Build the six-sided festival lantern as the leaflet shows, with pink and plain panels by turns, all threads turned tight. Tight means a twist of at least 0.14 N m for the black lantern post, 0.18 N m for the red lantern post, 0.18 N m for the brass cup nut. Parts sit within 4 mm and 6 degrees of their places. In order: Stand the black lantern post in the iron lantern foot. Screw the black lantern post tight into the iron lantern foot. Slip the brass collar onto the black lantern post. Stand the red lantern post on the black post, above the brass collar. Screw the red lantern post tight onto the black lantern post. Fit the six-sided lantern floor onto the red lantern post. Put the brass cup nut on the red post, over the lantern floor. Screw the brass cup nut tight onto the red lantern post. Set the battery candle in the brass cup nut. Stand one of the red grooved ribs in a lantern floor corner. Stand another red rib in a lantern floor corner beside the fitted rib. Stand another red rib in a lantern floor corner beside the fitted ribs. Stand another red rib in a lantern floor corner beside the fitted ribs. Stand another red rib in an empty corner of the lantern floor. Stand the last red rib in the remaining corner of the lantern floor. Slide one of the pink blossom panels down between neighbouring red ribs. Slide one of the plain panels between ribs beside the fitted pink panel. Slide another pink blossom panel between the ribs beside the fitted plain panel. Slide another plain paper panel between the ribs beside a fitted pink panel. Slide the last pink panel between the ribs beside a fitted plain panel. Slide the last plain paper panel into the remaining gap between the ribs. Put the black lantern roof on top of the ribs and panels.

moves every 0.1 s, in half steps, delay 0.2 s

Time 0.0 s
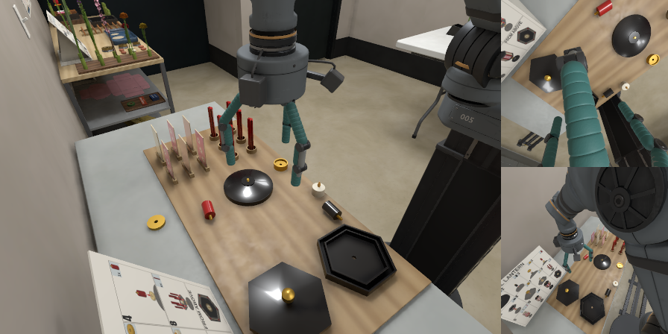C540 R504582353500600500446500584128e557483364

hold
B500497500
B500490500
B500480500
B500470500
B500461500
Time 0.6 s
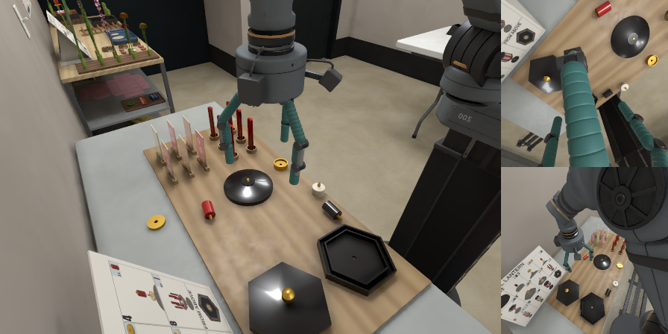C540 R503581356500600501446499584128e554483367

B500453500
B500446500
B500440500
B499435500
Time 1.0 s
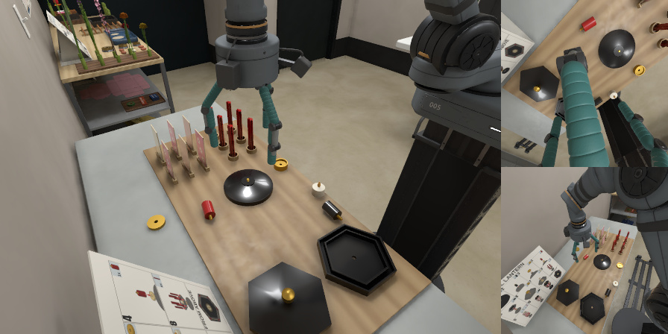C540 R492582372500600501446500584128e544483383

B499432500
B500431500
B500431500
B500432500
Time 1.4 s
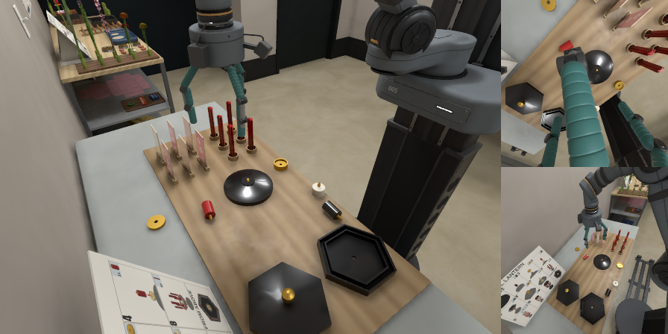C540 R476581397500600500446500584128e528483408

B500434501
B500439501
B500445500
B500452500
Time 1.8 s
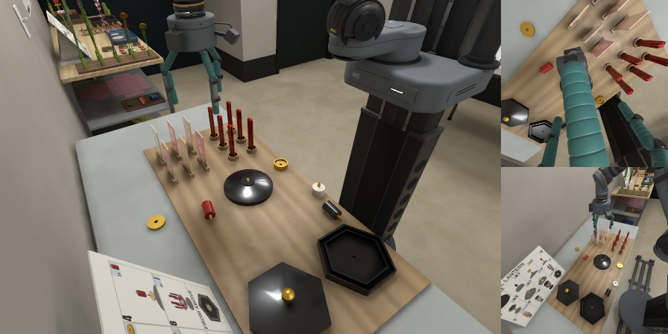C540 R463582418500600500446500584128e517483426

B500460500
B499468500
B499478500
B501488500
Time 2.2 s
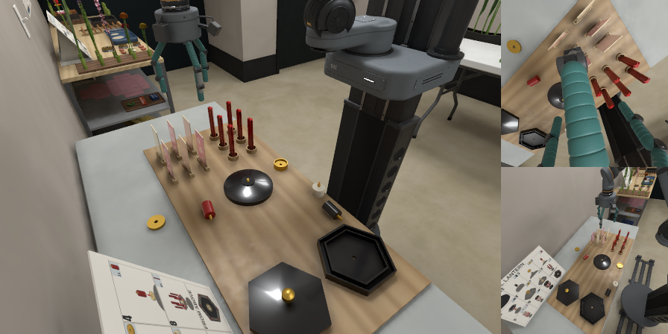C540 R451582436500600500446500584128e503483447

hold
hold
hold
hold
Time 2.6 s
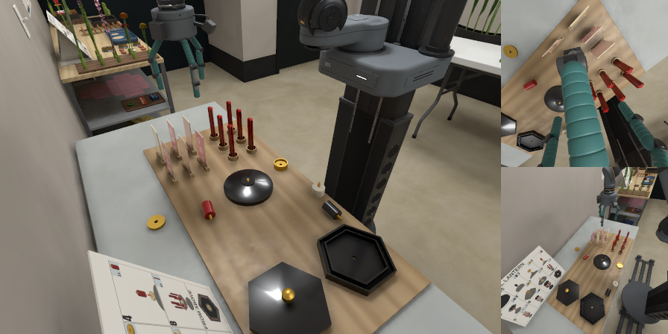C540 R449582438500600500446500584128e502483449

hold
hold
hold
hold
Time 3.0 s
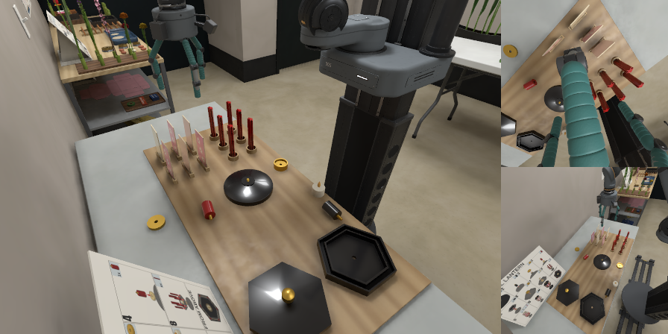C540 R449582438500600500446500584128e502483449

hold
hold
hold
Re496498513
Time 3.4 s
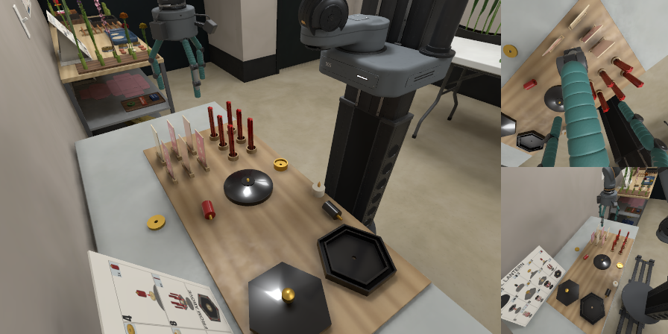C540 R450582438500600500446500584128e502483449

Re493496521
Re493498523
Re493500523
Re493502523
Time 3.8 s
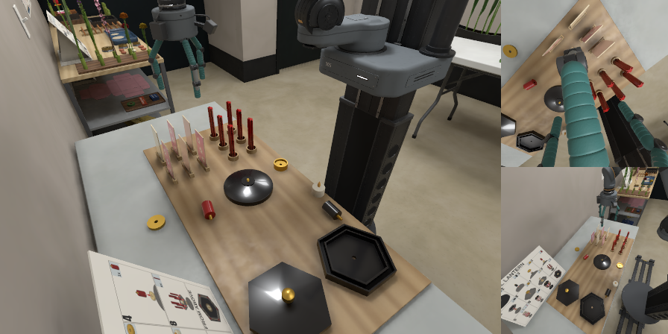C540 R449582438500600501446499584128e501482452

Re493502523
Re493504523
Re495506523
Re495508523
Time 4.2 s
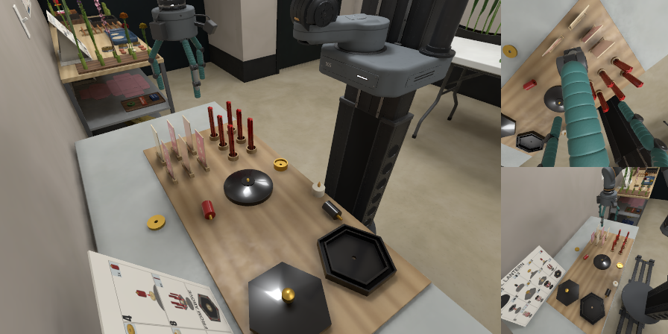C540 R449582438500600501446499584128e499483457

Re495510523
Re497512521
R502500500e497514521
Re497514519
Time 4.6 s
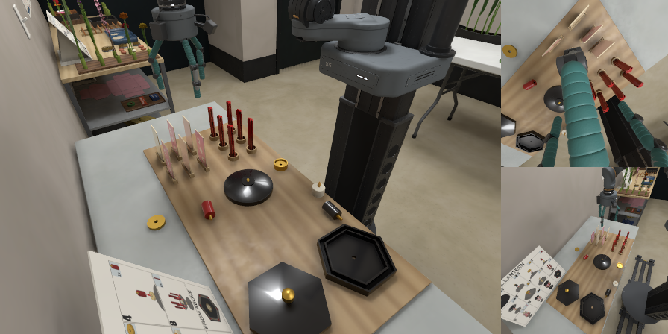C540 R449582438500600501446499584128e498485461

Re499516518
Re498518516
Re498520514
Re498524514
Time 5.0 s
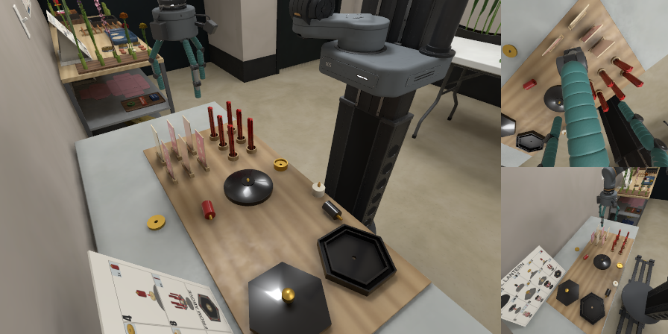C540 R450582438500600501446499584128e498489464

R502500500498500500460e500522514
R508504497498496500460e505512509
R517510491500490502460
R535518479501478504460
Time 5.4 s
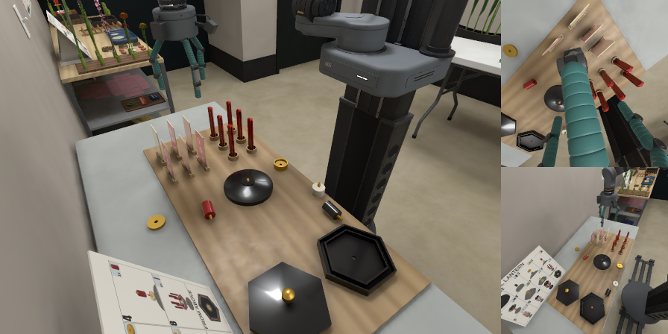C540 R450582438500600500445500583121e499492467

R552524468501468506460
R569532461499460508460
R580538456499454510460
R586540451498450510462
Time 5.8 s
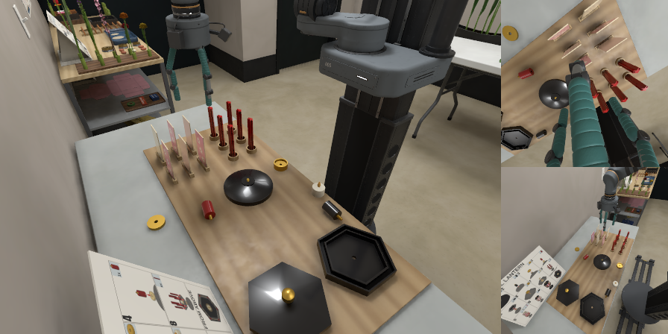C540 R458586433496600501431497572090e503491466

R587542449497448509500
R586542451497448509500
R585542449495450509500
R586540451493450507500e544508483
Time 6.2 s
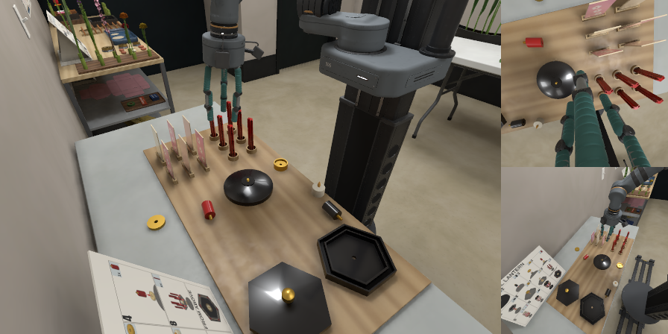C540 R479596421488599496408490537050e517489461

R588540451493450507500e543514479
R588542451493448507500
R587542449491448505500
R585542449490450503500
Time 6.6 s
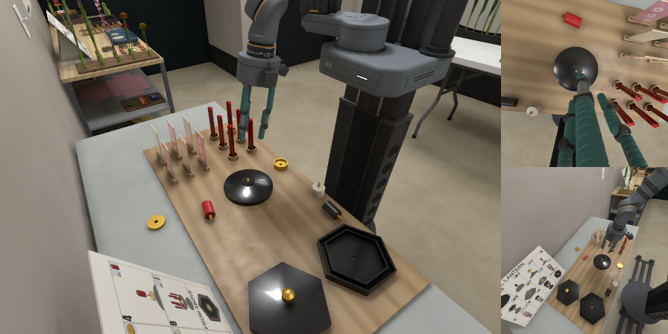C540 R495604411485598488401485506048e525490458

R587542449490450503500
R587542449488448504500
R587542449488448504500
R590542450490448501500
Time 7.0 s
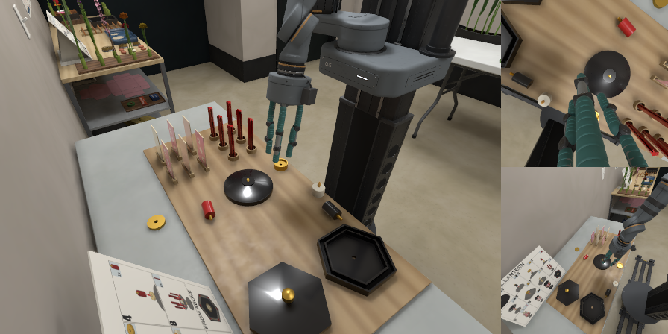C540 R516614399488596474408480465048e534495449

R590542450490450499500
R587542449488450500500
R587542449488450498500
R580538456490454498500
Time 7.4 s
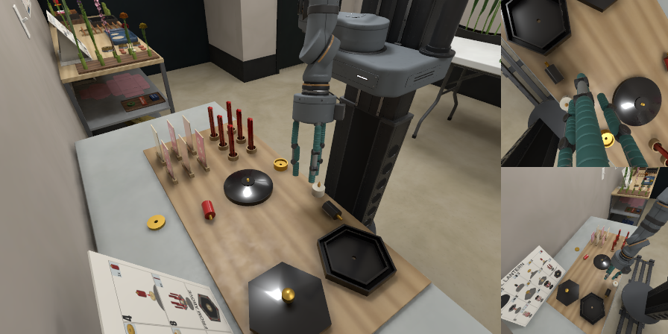C540 R535623388499593464428474436048e539501438

R567534464491462497500
R543528475496474499500
R522522487498486498500
R507514495
